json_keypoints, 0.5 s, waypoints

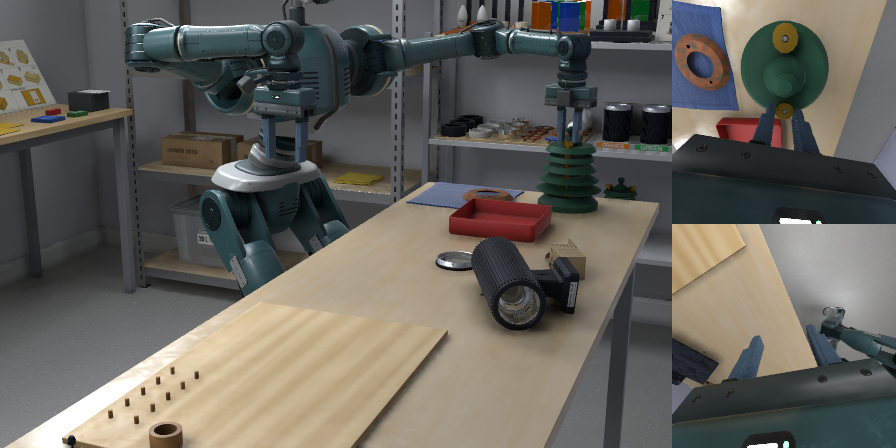R 443 -409 988, 0 0 -100, -99 -17 0, 61. L 551 383 931, 0 0 -100, 99 16 0, 24. Base. Camera 1692 -1502 1311, -69 67 -27, 70 71 -1
{"right": {"points": [443.5, -408.4, 1108.4, 483.1, -402.0, 988.3, 403.6, -415.4, 988.5]}, "left": {"points": [551.4, 383.6, 1051.0, 573.1, 387.0, 931.0, 529.6, 380.0, 931.0]}, "base": [0.0, 0.0, 0.000]}

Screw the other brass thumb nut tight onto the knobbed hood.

{"right": {"points": [443.7, -408.1, 1108.6, 483.3, -401.8, 988.6, 403.8, -415.2, 988.7]}, "left": {"points": [549.3, 384.5, 1048.3, 561.0, 370.6, 928.5, 541.6, 398.1, 928.1]}, "base": [-0.1, -0.1, 0.000]}
